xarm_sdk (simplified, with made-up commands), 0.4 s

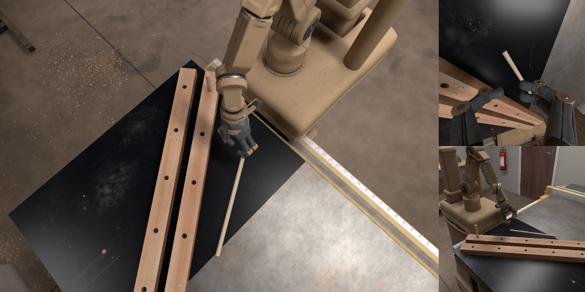R 333 91 92, 21 29 -93, -10 96 28, 20, tips 0 -18 107, 10 16 108, -10 16 108. Camera 494 240 815, -18 -25 -95, -72 70 -5
arm.set_servo_cartesian([333.0, 90.6, 92.4, 163.4, 13.0, -178.0])
arm.set_gripper_position(163)
arm.move_thumb(0.0, -18.3, 107.2)
arm.move_index(9.7, 16.4, 108.3)
arm.move_middle(-9.7, 16.4, 108.3)

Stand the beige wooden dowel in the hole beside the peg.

arm.set_servo_cartesian([342.8, 103.9, 48.1, 175.5, 12.6, -153.0])
arm.set_gripper_position(196)
arm.move_thumb(0.0, -20.0, 108.5)
arm.move_index(9.7, 18.9, 109.8)
arm.move_middle(-9.7, 18.9, 109.8)
